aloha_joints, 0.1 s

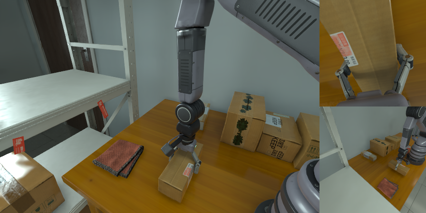R joints -33 53 133 -1 -6 78, 259 166 50, 0 0 -100, 70 71 1, 72. Camera -54 335 436, 86 -24 -45, -26 -96 1
[-0.569, 0.927, 2.316, -0.011, -0.108, 1.359, 0.79]

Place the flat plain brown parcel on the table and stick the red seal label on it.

[-0.569, 0.927, 2.316, -0.005, -0.108, 1.350, 0.76]
